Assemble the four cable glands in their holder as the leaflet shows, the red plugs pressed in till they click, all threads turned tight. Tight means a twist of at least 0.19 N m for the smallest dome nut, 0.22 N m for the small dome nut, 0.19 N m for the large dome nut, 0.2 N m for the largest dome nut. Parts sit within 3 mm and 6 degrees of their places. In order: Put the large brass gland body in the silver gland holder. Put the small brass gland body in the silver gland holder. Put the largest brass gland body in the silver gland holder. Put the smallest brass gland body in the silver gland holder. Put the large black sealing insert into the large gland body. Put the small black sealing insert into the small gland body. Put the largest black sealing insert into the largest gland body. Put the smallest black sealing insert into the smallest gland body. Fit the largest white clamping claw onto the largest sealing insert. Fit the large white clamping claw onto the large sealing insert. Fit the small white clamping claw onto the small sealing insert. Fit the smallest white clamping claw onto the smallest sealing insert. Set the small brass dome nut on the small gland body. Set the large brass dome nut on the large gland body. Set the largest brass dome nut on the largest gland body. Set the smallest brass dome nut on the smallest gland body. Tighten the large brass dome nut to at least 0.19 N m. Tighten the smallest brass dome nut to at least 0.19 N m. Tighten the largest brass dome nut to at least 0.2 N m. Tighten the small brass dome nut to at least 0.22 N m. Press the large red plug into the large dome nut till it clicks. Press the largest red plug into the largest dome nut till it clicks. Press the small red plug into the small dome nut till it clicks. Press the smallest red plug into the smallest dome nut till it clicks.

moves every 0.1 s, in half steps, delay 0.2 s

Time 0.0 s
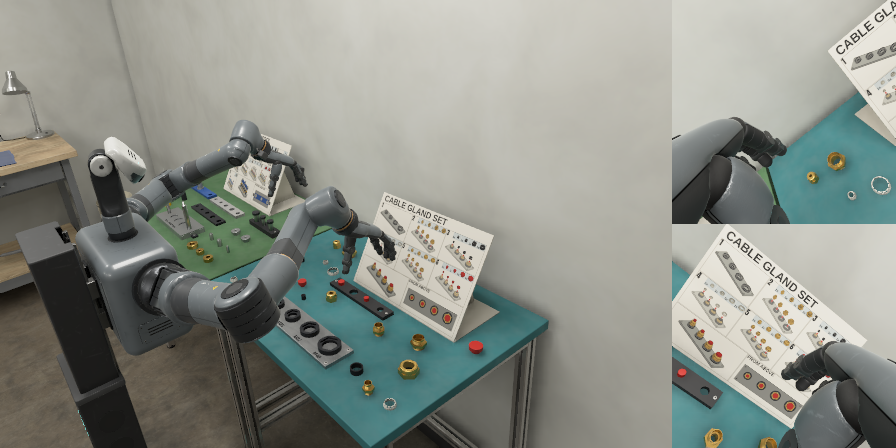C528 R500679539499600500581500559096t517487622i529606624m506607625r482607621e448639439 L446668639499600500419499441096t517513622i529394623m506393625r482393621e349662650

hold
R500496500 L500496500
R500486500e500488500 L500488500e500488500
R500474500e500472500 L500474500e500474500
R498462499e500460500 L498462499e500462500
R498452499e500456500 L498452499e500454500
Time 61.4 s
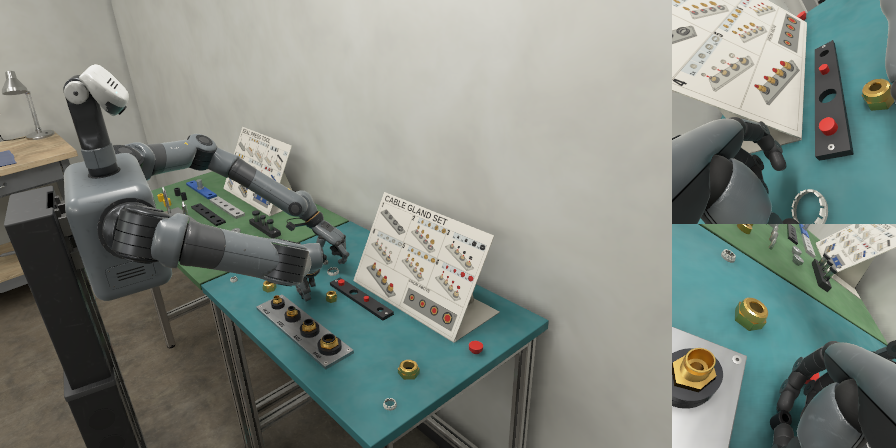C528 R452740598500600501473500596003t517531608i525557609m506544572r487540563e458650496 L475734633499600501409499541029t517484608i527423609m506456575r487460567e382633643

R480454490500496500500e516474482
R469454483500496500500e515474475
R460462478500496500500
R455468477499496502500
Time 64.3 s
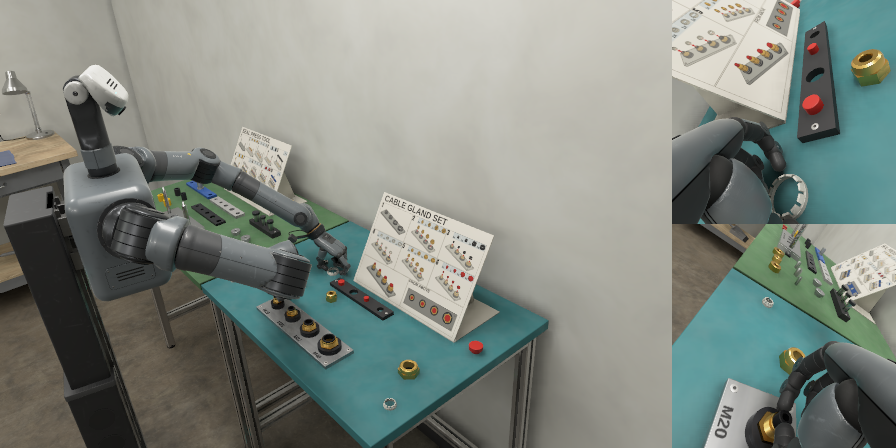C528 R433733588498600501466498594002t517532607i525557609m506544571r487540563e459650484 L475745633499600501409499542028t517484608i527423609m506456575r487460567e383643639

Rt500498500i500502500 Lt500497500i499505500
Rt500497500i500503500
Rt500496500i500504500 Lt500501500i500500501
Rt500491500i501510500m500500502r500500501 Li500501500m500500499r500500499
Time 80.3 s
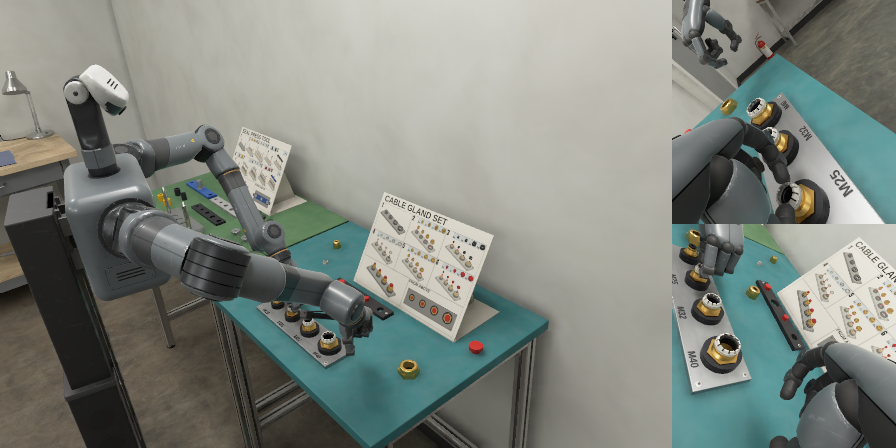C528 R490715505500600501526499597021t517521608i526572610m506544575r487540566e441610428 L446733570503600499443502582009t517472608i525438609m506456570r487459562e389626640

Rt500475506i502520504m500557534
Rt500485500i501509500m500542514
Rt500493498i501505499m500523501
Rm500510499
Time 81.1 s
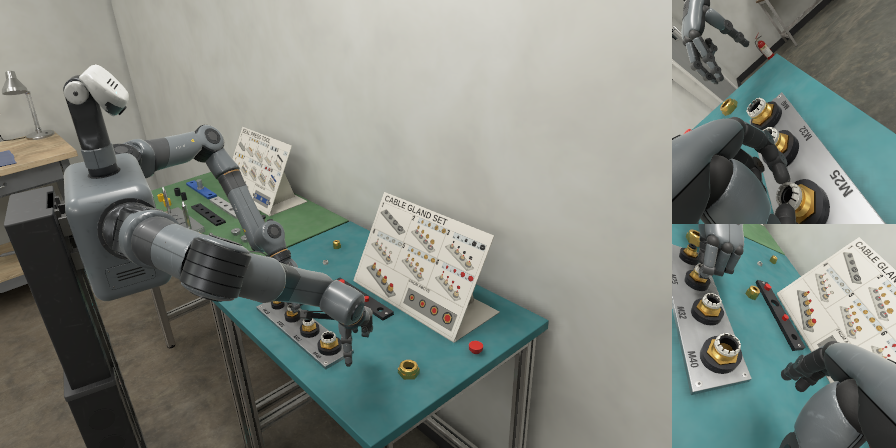C528 R490715505500600501526499597096t517487622i529606624m506606625r487540566e441610428 L446733570503600499443502582009t517472608i525438609m506456570r487459562e389626640

R500502500t500512500i499489500m500488500 Lt500502500i500498500
Rt500510500i499488500m500488500 L500494500t500503500i500497500
R502502501t500512500i499488500m500488500 L501482504500494500500t500504500i500495500m500500501r500500501
Rt500512500i499489500m500488500 L504474516500488500500t500502500m500500503r500501502
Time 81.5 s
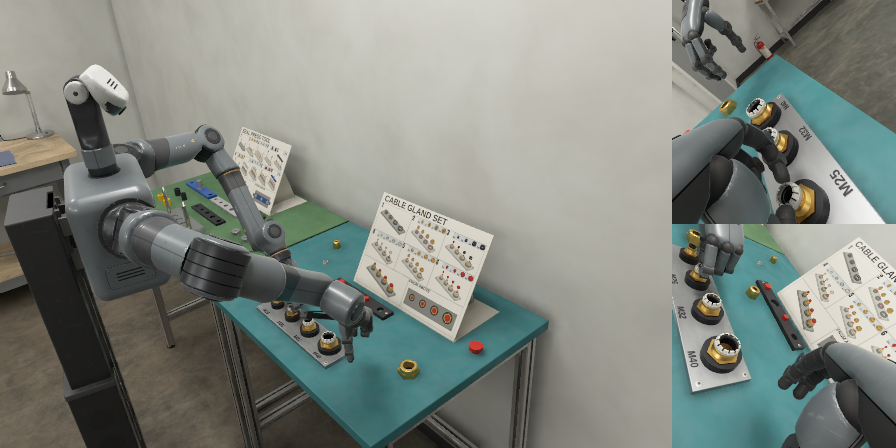C528 R490715505500600501526499597070t517505624i528591625m506592625r487540566e442610428 L446733570503600499444502583010t517473608i525437609m506456570r487459562e389626640

Rt500500499i500498500m500496500 L508476538500484500500m500500503r500501503
Rt500501500i500499500m500499500r500500499 L516482561500482500500i500499500m500500503r500501503
Ri500496500m500497500r500500501 L522490577499480502500
Rt500504500m500495500r500500501 L523494588499478502500
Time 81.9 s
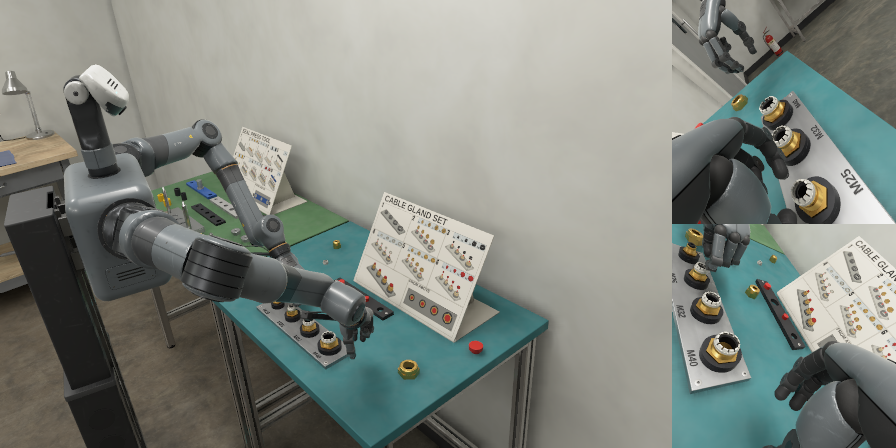C528 R490715505499600501526499597045t517517624i526578625m506579625r487540566e442610428 L448728574503600499437502578016t517476608i526432609m506456573r487460564e386622642

Rt500504500i500496500m500495500 L524498592499478502500m500500501r500500501
Rt500504500m500499500r500500499 L525502590499480502500
Rt500499500m500499500r500500499 L527504591500480500500
Rt500501500i500499500m500499500 L527506591500480500500
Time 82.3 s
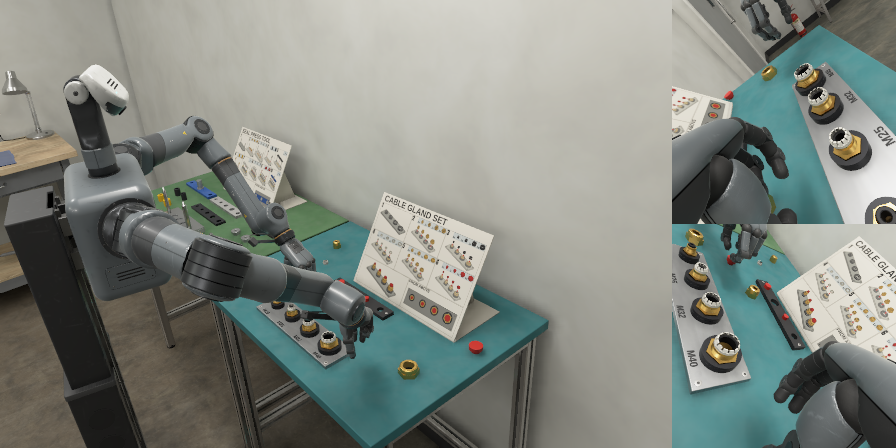C528 R490715505500600501526499597040t517518624i526574625m506575625r487540567e442610428 L452727592502600499426502567016t517476608i526432609m506456574r487460566e380620646

L525508590502480501500
Rr500500501 L525508590502478501500
L525508590500478500500
L525510590500480500500
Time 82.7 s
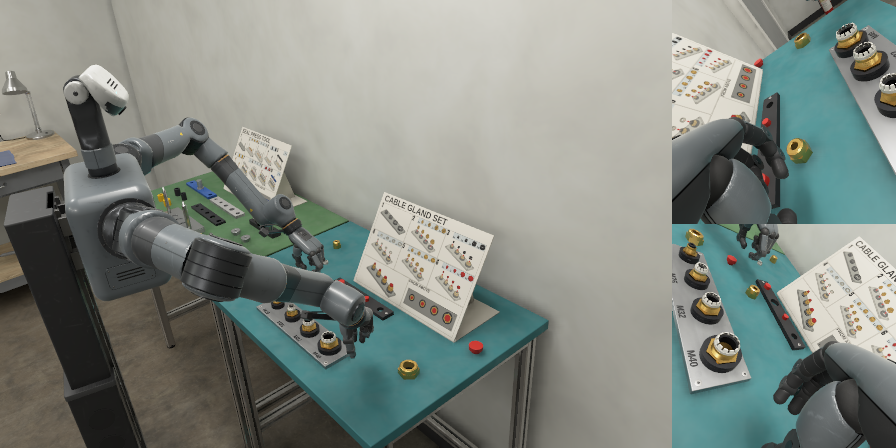C528 R490715505500600501526499597037t517520624i526573625m506573625r487540566e442610428 L459728615501600500415501553016t517476608i526432609m506456575r487460567e375622647

L525512590502480501500
L526512586502480501500
L523514579502478501500
L518514567502480501500
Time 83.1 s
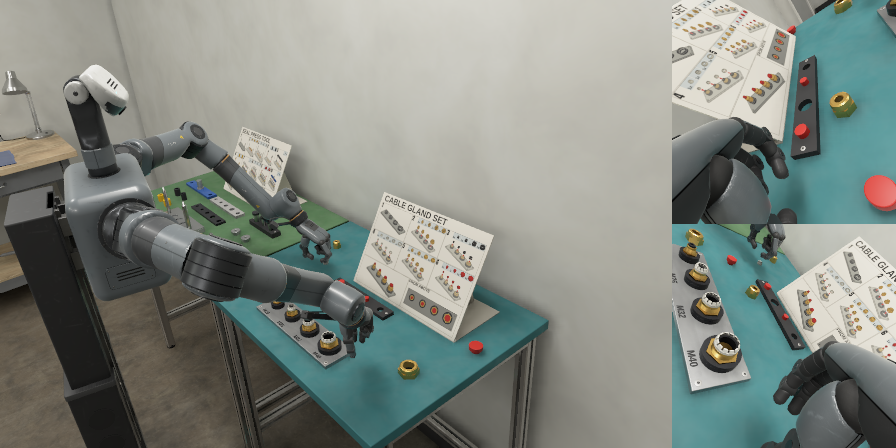C528 R490715505500600501526499597037t517520624i526573625m506573625r487540567e442610428 L464730632501600500409501541016t517476608i526432609m506456575r487460567e375625647

L515510552500484500500
L509508534500488500500
L503504518
L499502504502498501500
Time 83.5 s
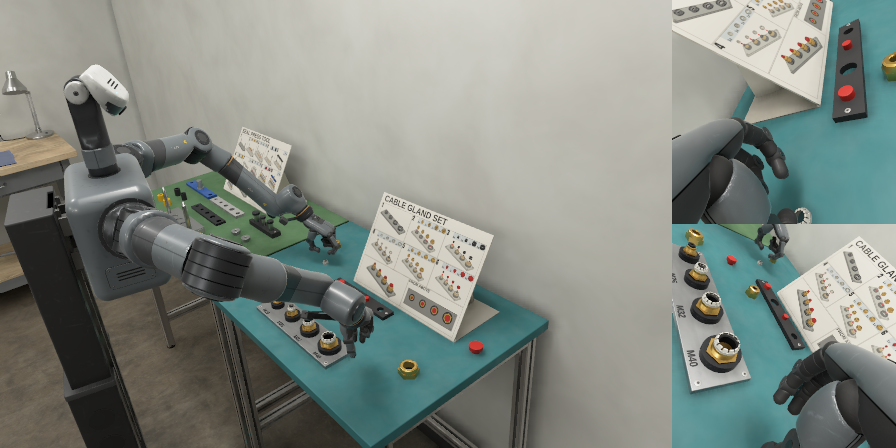C528 R490715505500600501526499597037t517520624i526573625m506573625r487540567e442610428 L468733647500600500404500528016t517476608i526432609m506456575r487460567e378629646

L500500500
hold
L500506500
L498526499
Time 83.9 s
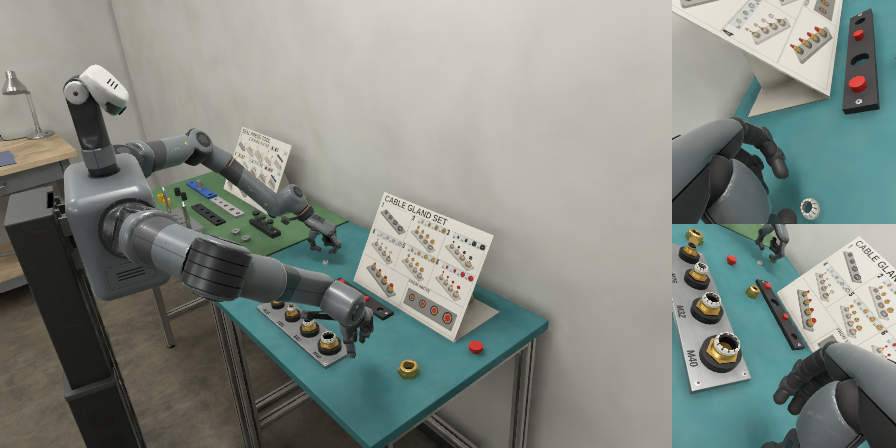C528 R490715505500600501526499597037t517520624i526573625m506573625r487540567e442610428 L469734649500600501403499525016t517476608i526432609m506456575r487460567e379630645

L498540499
L500542500
L500534500
L498524499
